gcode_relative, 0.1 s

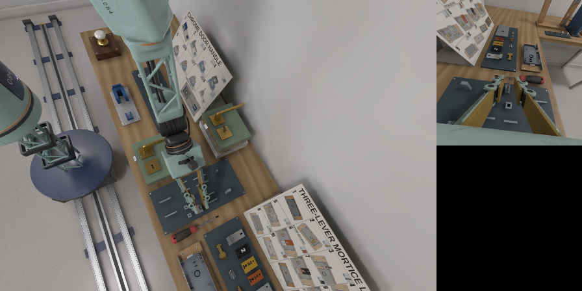R 561 -685 79, -1 -73 -69, -100 1 0, 29. Base. Camera 471 -761 891, 30 29 -91, 87 -46 14

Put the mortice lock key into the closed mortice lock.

G91 G1 X0.0 Y0.0 Z0.0 A0.0 B0.0 C0.0 S0.0
